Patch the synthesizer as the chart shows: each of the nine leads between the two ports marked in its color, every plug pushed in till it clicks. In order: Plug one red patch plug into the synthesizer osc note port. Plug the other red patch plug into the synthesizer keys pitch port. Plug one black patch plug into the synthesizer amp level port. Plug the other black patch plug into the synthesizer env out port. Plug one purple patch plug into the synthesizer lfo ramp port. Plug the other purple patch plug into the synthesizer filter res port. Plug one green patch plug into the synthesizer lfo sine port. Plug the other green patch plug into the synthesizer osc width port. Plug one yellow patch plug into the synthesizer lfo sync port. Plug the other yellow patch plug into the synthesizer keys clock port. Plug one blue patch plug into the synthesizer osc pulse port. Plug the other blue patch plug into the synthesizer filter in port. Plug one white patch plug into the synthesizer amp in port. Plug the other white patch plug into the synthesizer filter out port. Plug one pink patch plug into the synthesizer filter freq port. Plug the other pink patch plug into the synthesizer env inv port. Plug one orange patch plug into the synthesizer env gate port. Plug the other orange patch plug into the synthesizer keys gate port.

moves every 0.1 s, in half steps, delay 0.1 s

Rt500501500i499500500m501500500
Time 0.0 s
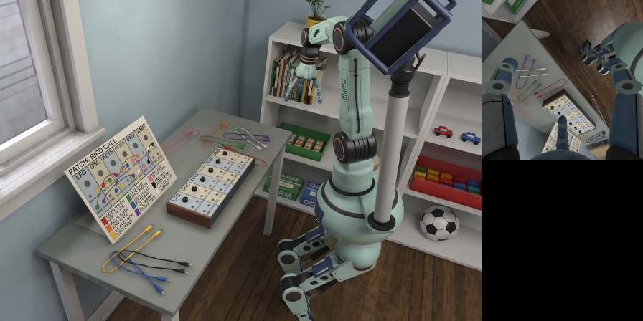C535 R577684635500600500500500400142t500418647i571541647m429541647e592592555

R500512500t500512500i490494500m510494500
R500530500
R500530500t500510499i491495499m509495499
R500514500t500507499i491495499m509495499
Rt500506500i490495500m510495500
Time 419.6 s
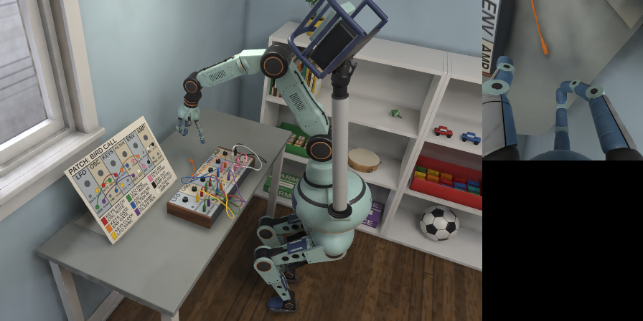C535 R454728615484598507410482539050t500412645i506501644m494501644e539630590

hold
Rt500510502i509507503m491508503
Rt500527508
Rt500537508
Rt500537504
Rt500537498
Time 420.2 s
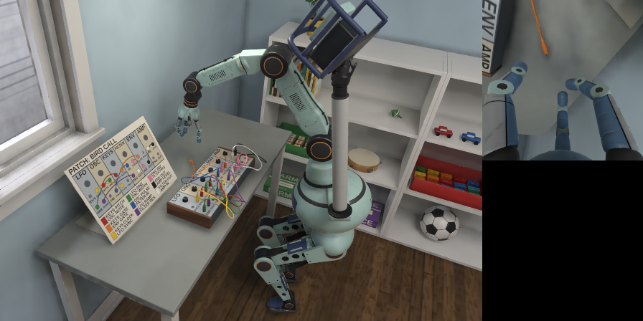C535 R453728615484598507410483539047t500437652i514507646m486508646e539630590

Rt500531495
Rt500522494
hold
hold
hold
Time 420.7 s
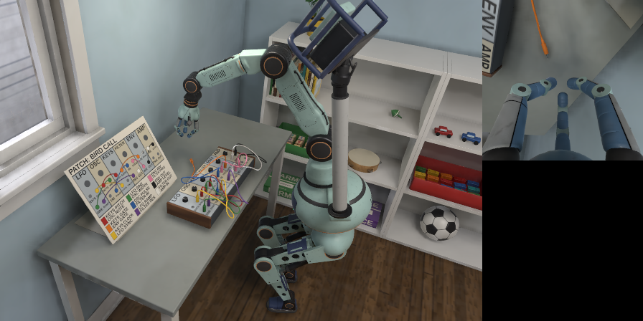C535 R453728615484598507410483539019t500482647i515508647m485509647e539630590

R501496498
R502478496
R501460492498492499500
R500448489498468495500
R501442487499442488500
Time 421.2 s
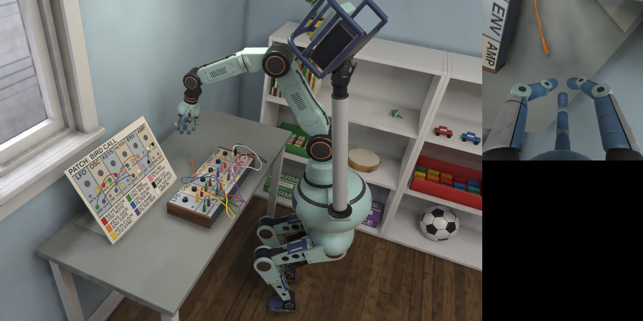C535 R454722614484599505407483534018t500483646i515508647m485509647e541629589

R503448479500426485500
R503460473501418483500
R503486469504414482500
R501512468505414483500
R500532474507414484500
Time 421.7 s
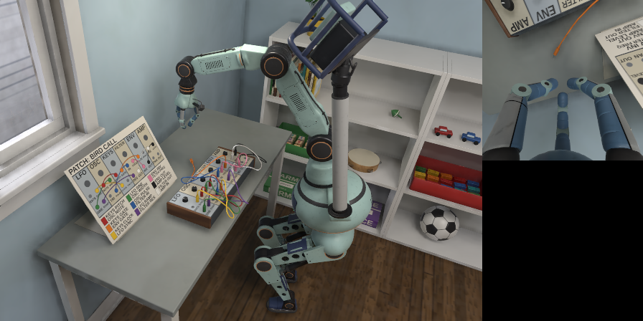C535 R455713607498600500407498462018t500483646i515508647m485509647e539630588

R501542483510414487500
R500544489513414490500
R501546492515412491500
R501548494516414494500
R501552494518414495500
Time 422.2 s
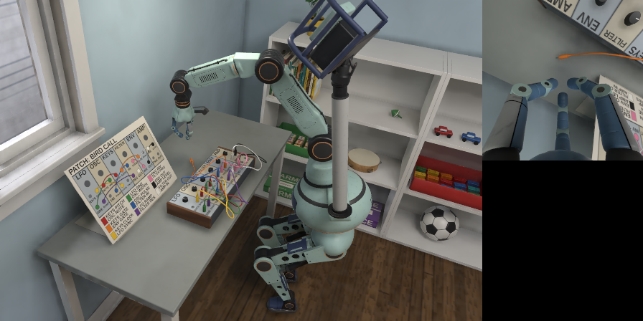C535 R455724604504599513465513407018t500483646i515508647m485509647e534633586

R502552495518420499500m500499500
R502552495514428502500
R502548496510448502500
R501544498505468502500
R501534498504486502500
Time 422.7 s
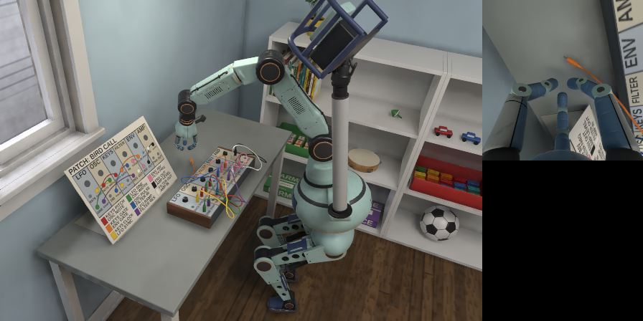C535 R455738603493597525526526407018t500483646i515508647m485508647e534633583

R500524500502496501500
R500514500
hold
R500500500
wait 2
R512514507
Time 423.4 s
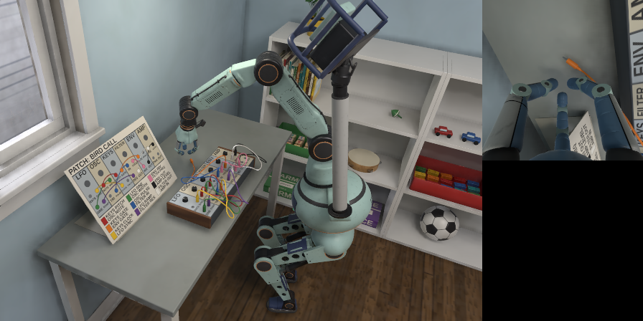C535 R455743603491596525530527408018t500483646i515508647m485508647e533634582

R524530515
R530542517
R525548513500502500500
R516546509
R507538505
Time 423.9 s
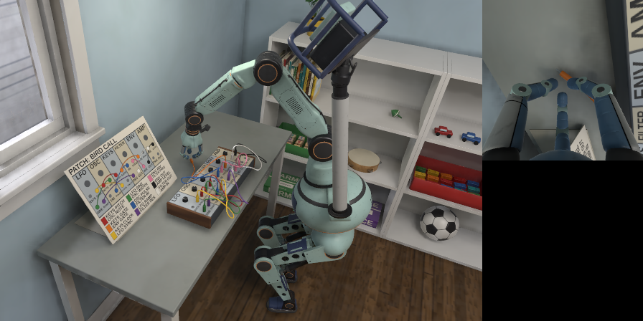C535 R461751606492596525529527408018t500483646i515508647m485508647e532635584

R504526502
R500516500
R500508500
hold
hold
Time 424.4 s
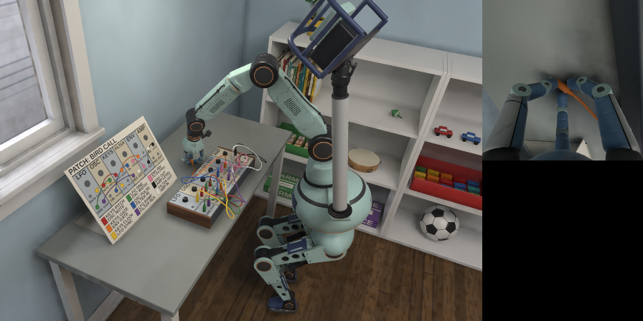C535 R462757607492596526529527408018t500483646i515508647m485508647e529637584

hold
R498504499
Rt500500501
R497504501
R498504504
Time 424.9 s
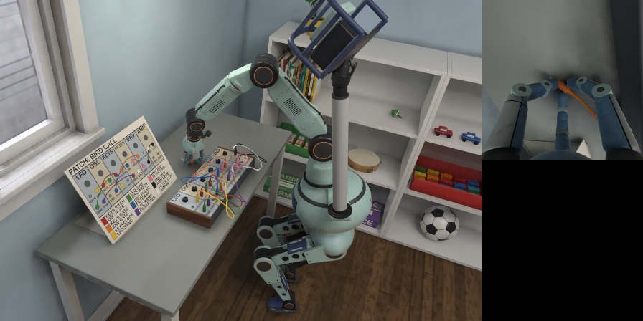C535 R461757607491596526529527408018t500483646i515508647m485508647e529637584

R500506504
hold
R499506502
Rt500499501
hold
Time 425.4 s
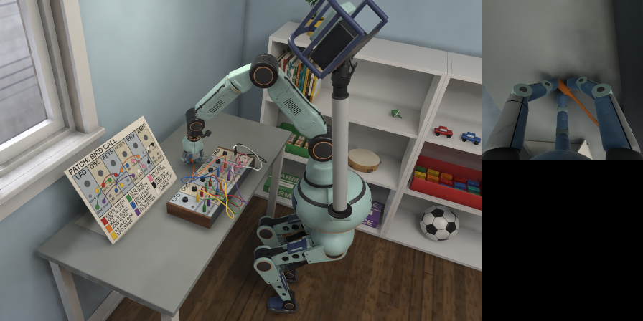C535 R461757607491596526529527408017t500484647i515508647m485508647e529638585

Rt500498501
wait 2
Ri486492495m514492495
hold
Ri486492494m514493494
Ri483492491m518493490
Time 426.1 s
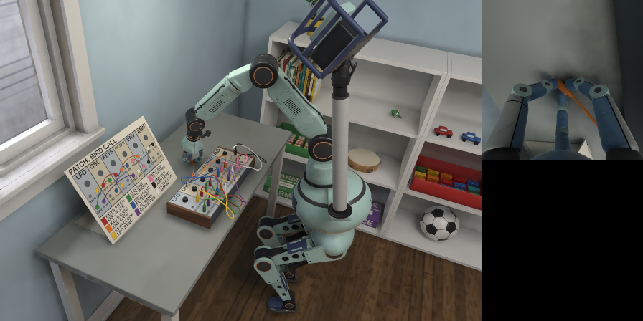C535 R461757607491596526529527408012t500483647i512505646m489505646e529638584

Ri483493491
Ri483495492m517494491
hold
hold
hold
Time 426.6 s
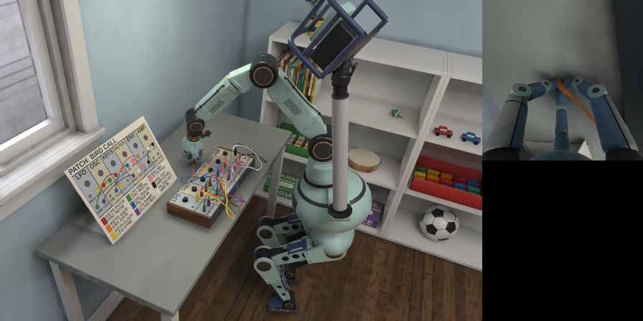C535 R461757607491596526529527408012t500482647i512504647m489503646e529638584

R504484495
R508460491496498498500
R511432485489494495500
R512412481482490492500
R514396478472482490500
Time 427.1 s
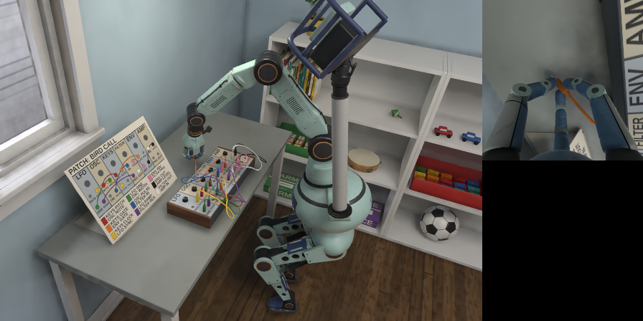C535 R462752606492597524530525408012t500481648i511503647m489502646e534633584

R518390475465478485500
R521390468460476481500
R525398458458474477500
R535416441455472474500
R544436423456470472500
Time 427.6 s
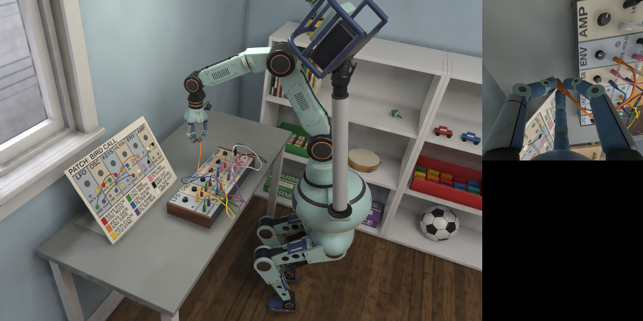C535 R468721596505599491550490414012t500481648i511503647m489502646e544626586

R552464411459470469500
R555490404460472467500
R554520406464474467500
R552544411468476469500
R539570432473480473500
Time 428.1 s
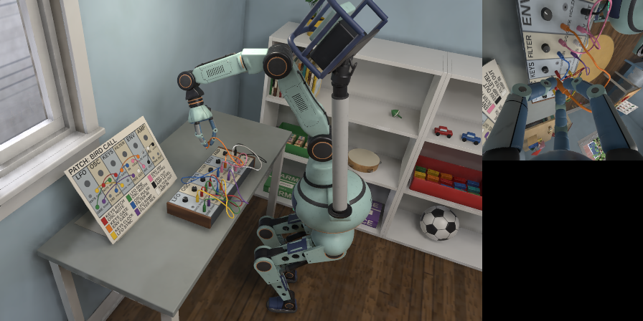C535 R482713572536585461560447440012t500481648i511503647m489502646e540629585

R526584457479484478500
R515578476489490486500
R507560488
R503540493
R502528496500500500500
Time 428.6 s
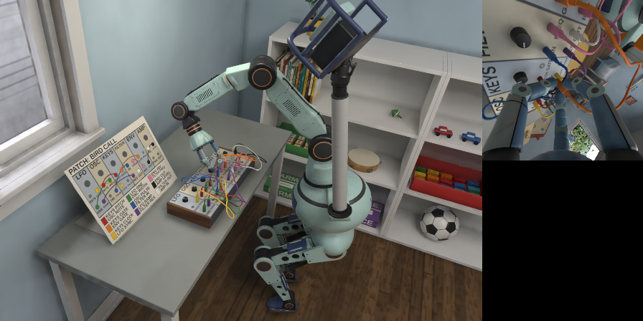C535 R489732561554571455557430457012t500481648i511503647m489502646e527639583

R501516498
R500508500
hold
hold
hold
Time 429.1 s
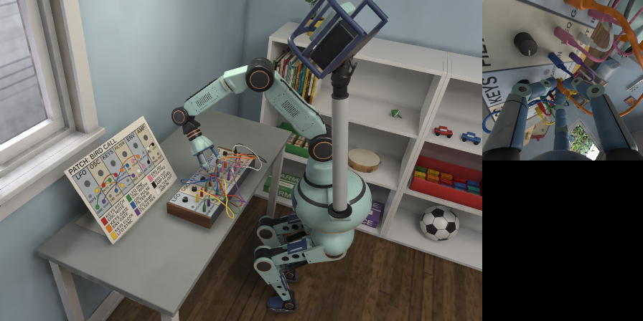C535 R489736560554571455557429457012t500481648i511503647m489502646e526641583

hold
R498506499
R496512498
R496514498501500498500
R498512499
R500510500
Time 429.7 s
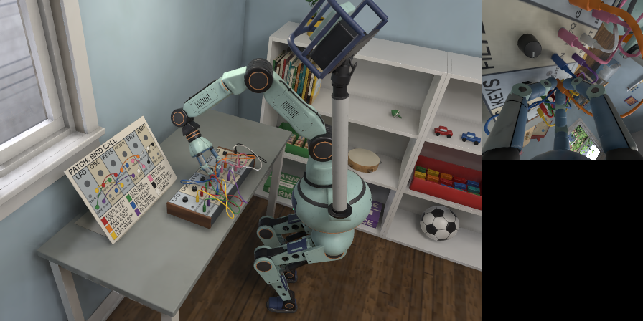C535 R489737560554571455556430457012t500481648i511503647m489502646e524642583

R500508500
R500508500
R500506500
hold
hold
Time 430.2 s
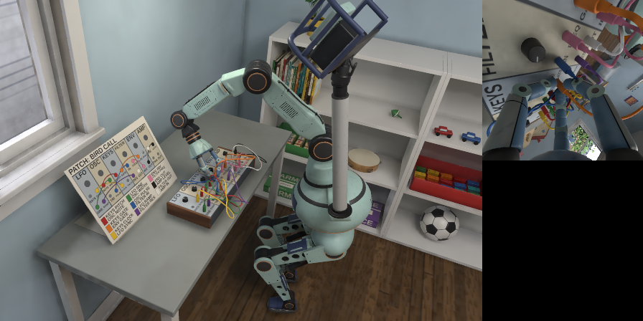C535 R489739560555571455556429457012t500481648i511504647m489502646e524643583

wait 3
R500504500
R499506502
R499508502
R500508500
R500508500
R500510500
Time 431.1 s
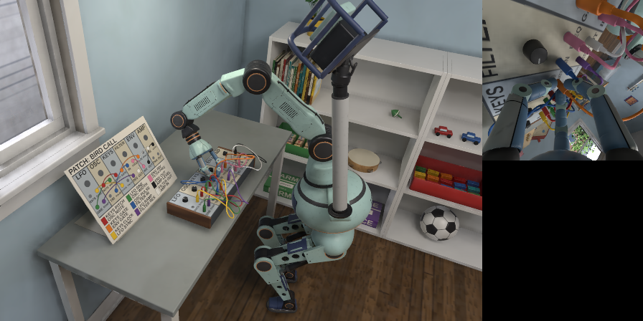C535 R489740560555571455556429457011t500482648i511504647m489502646e523644583

hold
hold
Ri483493491
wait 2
R500504500
R499502502
R499504502
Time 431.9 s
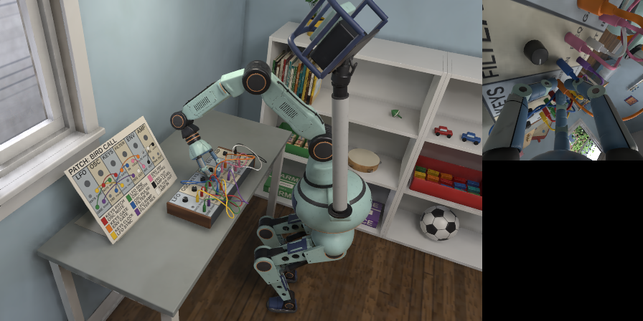C535 R489740560555571455556429457011t500482648i511505647m489503646e523644583

R499506502
R499508502
R499510502
hold
hold
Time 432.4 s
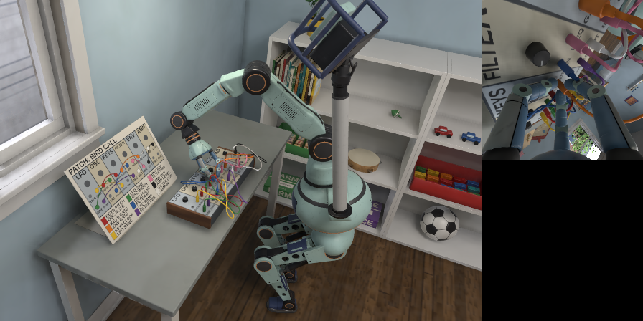C535 R488741560555571455556429457012t500482648i511506647m489503646e523644583

hold
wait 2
R500504500500500504500t500498499i507505499m492509500
R500502500505498509500i509506498m491510500
R502494496513492521500i509506498m491510500
R504486495520488533500i508503500m495504501
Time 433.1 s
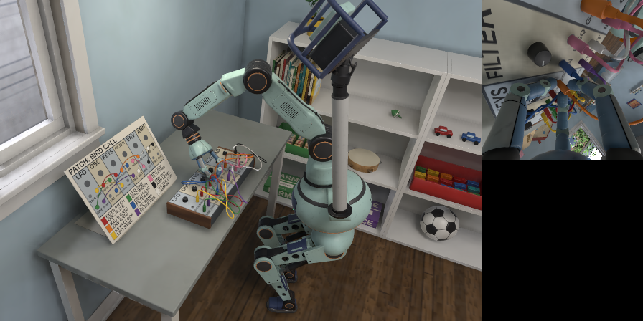C535 R488741560552574458559433455022t500480647i515511646m484510646e524643583

R510484493526484546500
R510486493532480556500i504500501
R510490491536478557500
R510496491532480551500i502499501m499505501
R510500493524484541500i501499501
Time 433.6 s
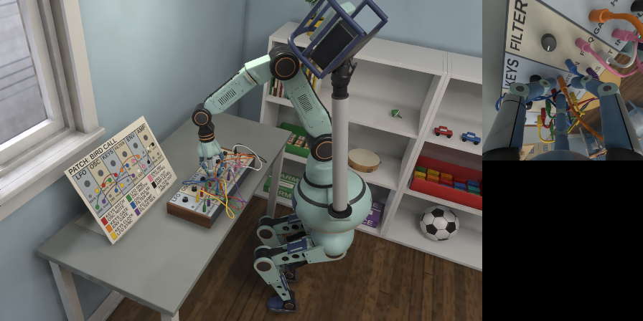C535 R489739560517598489587480455026t500480647i520512646m481507646e544626577

R509504495517490527500i500499501m500508502
R506506496510494513500i499498501
Rm500510502
R504508500m499511502
Ri500498501m499511502
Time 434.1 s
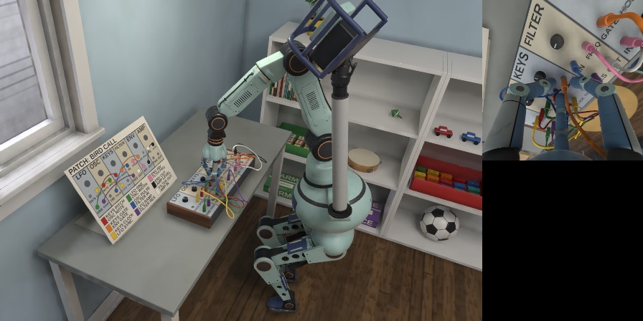C535 R489739559500600499592500460024t500480647i519511647m483506646e554620575

R504506500i500498501m499512503
Ri499498500
Rm499512502
Rt500505500i494496499m505504501
R506508501i495497500m505500500
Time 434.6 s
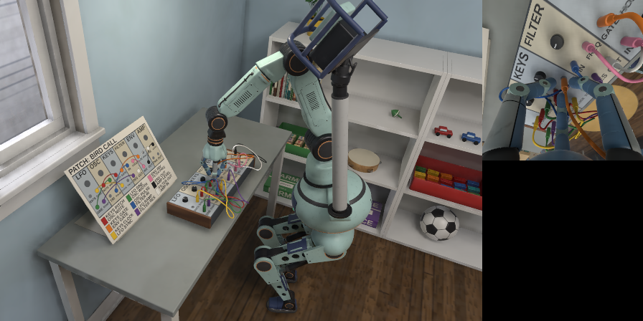C535 R489739559500600499591500460023t500480647i518510647m483508647e554620575

R508510501t500505500i495497500m505499500
Rt500505500i495497500m506499500
Rt500505500i495497500m506500500
Rt500505500i495497500m506501500
Rt500505498i493496497m508500497
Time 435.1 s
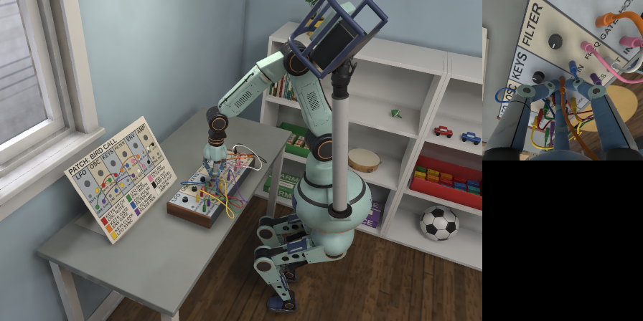C535 R490739559500600499592500460009t500487647i511506648m488503647e554620575

Rt500515492i481489488m520493488
Rt500523486i472484478m530487479
R502512501t500524485i470482475m531486476
R502516501m531487477
R499522502
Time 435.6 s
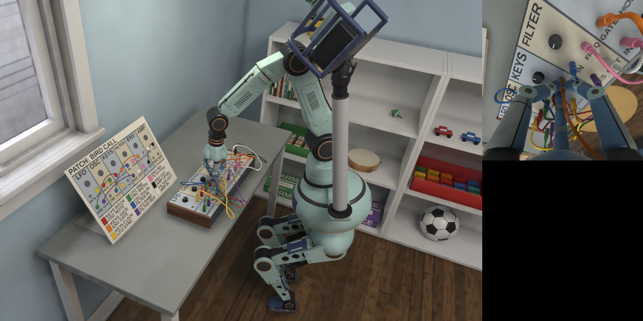C535 R490740559500600499592500460005t500490646i509506647m489501646e554620575

R499526502i471482476
R500528500
R502530501
hold
hold
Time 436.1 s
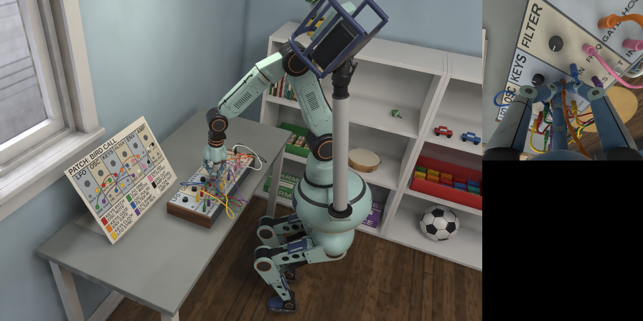C535 R489741560500600499592500460003t500492645i506509645m492493643e552621575

R500520496i476479479m528496482
R500514496
hold
Rm529497481
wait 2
R501506494t500517489i478483482m525494483
R501500494t500506495i491491492m513500492
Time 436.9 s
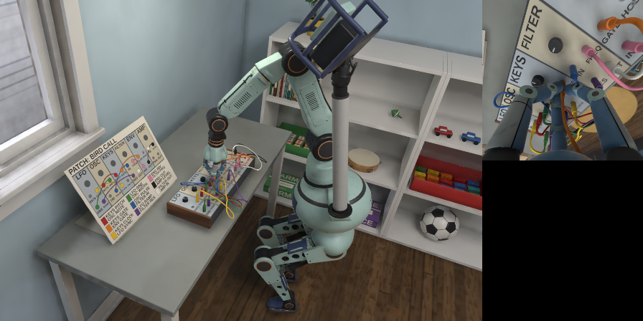C535 R489741560500600499592500461004t500492645i503510645m490492644e552621575

R501500494t500493501i506500500m497509501
R500500496t500489502i512503502m490514503
R499494497t500490502i513503502m489516504
R501490498i512502501m489515503
R501486498i510500501m493518503
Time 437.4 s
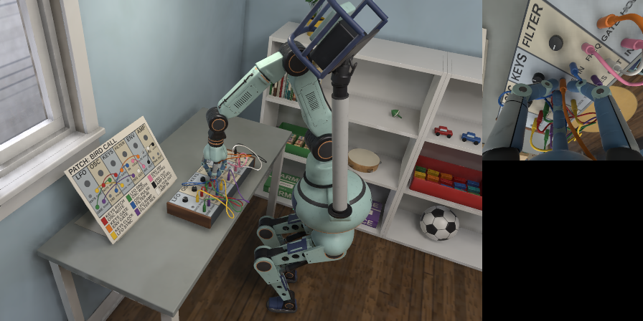C535 R489740560500600499592500460017t500482647i513511646m485500644e553620575

R501484498i508499501m495516503
R500490500m497512502
R500496500i502499500m498506501
Rm499502501
Ri499500500m499498500
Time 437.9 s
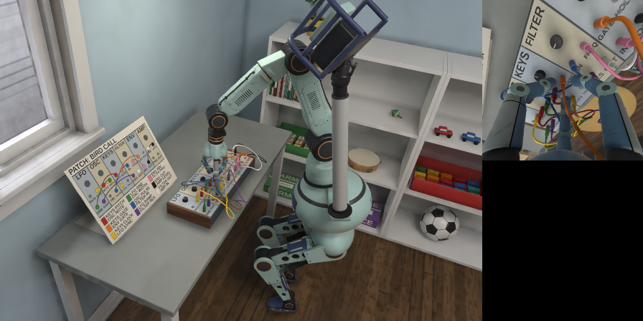C535 R489737560500600500592500460032t500480647i522510647m480519647e555620575

Rm500496500
Ri498500501m500495500
Rm501495500
Ri498500500m501495500
Ri498500500m501495500
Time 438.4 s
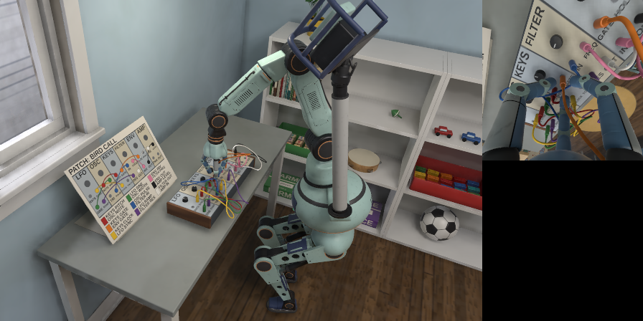C535 R489737560500600500592500460029t500480647i520510647m481515647e555620575

R498500499m500495500
Ri498501500
Rm499496500
hold
Rm498497500
